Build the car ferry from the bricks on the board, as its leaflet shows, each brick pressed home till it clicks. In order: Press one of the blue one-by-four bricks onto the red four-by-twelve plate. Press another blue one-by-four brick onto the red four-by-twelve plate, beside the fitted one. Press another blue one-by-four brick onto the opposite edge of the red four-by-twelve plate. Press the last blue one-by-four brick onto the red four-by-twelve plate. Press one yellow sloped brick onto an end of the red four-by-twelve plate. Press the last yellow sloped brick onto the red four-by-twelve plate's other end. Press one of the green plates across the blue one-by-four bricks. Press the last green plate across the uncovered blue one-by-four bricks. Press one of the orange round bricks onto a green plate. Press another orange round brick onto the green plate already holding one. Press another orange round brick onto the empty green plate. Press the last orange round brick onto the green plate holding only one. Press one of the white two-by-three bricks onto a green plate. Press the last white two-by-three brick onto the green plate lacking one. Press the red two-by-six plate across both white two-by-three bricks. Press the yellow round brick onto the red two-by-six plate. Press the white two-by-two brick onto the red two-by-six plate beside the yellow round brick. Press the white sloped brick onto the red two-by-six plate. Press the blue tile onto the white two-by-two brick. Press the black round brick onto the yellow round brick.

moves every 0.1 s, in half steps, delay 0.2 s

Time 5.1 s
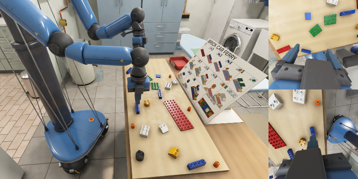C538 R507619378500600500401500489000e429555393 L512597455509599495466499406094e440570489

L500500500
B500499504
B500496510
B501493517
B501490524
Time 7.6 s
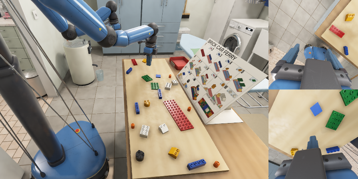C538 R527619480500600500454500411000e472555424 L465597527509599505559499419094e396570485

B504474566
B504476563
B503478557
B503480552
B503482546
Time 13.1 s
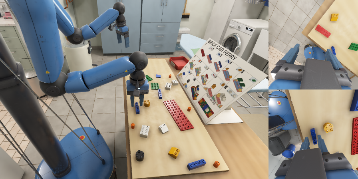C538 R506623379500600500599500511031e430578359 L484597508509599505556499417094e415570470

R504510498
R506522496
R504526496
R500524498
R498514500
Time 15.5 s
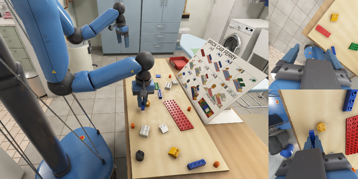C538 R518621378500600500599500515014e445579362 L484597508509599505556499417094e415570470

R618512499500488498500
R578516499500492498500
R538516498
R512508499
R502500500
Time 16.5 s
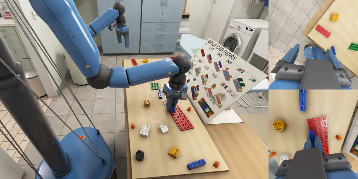C538 R548625377500600500597500524014e470574366 L484597508509599505556499417094e415570470

R498504502500502500500
R500506502
R500506502
R500504500
R500502500
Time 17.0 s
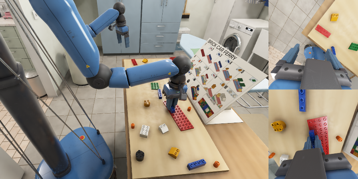C538 R548626377500600500597500524014e469574366 L484597508509599505556499417094e415570470

R500506500
R500512500
R500518500
R500524500
R500522500
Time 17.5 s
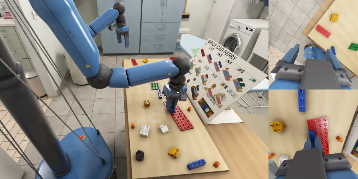C538 R548627377500600500597500524014e470574366 L484597508509599505556499417094e415570470

R500514500
R500510500
hold
hold
hold
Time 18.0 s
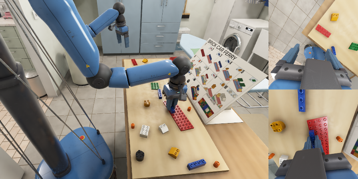C538 R548627377500600500597500524014e470574366 L484597508509599505556499417094e415570470

R500500500
R500492500
hold
R500500500
R498504500
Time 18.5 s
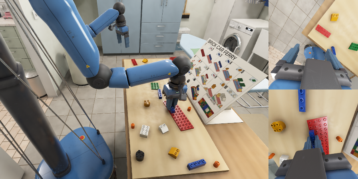C538 R548626377500600500597500524014e470574366 L484597508509599505556499417094e415570470

hold
R498502500
R500504500
R500510500
R500514500
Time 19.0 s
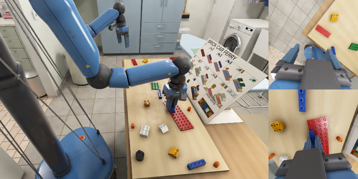C538 R548626377500600500597500524014e469574366 L484597508509599505556499417094e415570470

R500518500
R500518500
R500510500
R500502498
hold
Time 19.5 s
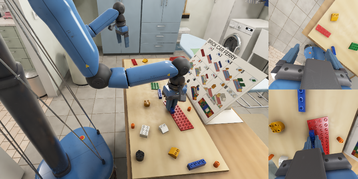C538 R548628377500600500597500524014e469574366 L484597508509599505556499417094e415570470

R500500500
hold
hold
R500500500500500500517
hold
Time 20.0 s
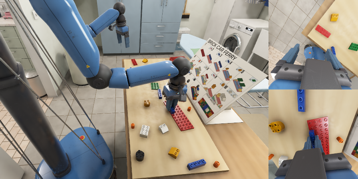C538 R548628377500600500597500524014e469574366 L484597508509599505556499417094e415570470

hold
hold
hold
hold
R498494500 L494494502502498498500
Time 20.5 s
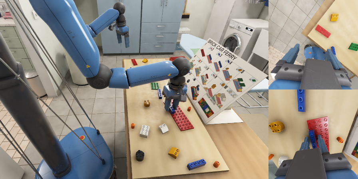C538 R548628377500600500597500524031e469574366 L484597508509599505556499417094e415570470

R500482500 L486484503504496492500
R498472506500502500500 L457480507507490488500
R493470516500504500500 L417484515507482486500
R485478541500510500500 L387490519507476488500
R473488577500520500500 L368494522507472490500
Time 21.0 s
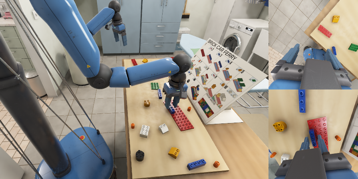C538 R548623378500600500597500523031e470574366 L477594510515598509561498421094e410572468

R466498598500526500500 L366502522504472496500
R464504606500528500500 L375512520500474502500
R473508587500524500500 L403518514498478504500
R485510553500514500500 L442520506498488506500
R495508524502506500500 L474516502498494506500
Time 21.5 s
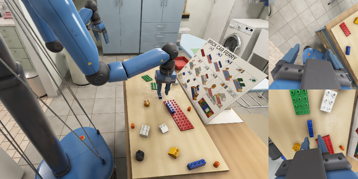C538 R540622403500600499600500501031e467574372 L441595516517597517580497440094e385579455

R500504506 L492508502
hold
hold
hold
R502510500
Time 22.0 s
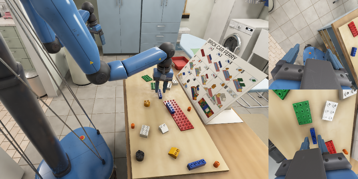C538 R539623406500600500600500498031e467574373 L438597516514598516581498442094e384579454

R504520500500502500500
R504526500
R502526500
R500516500
hold
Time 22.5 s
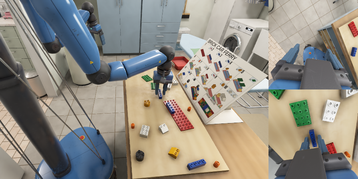C538 R540628407500600500600500497031e467574373 L437597516514598516581498442094e384579454

hold
R500498500500500500469
hold
hold
hold
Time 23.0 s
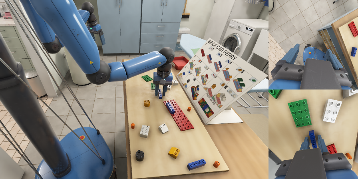C538 R540629407500600500600500497031e467574373 L437597516514598516581498442094e384579454

hold
hold
R500498498
R503486490500498500500
R508472474500494500500
R518454439500488500500
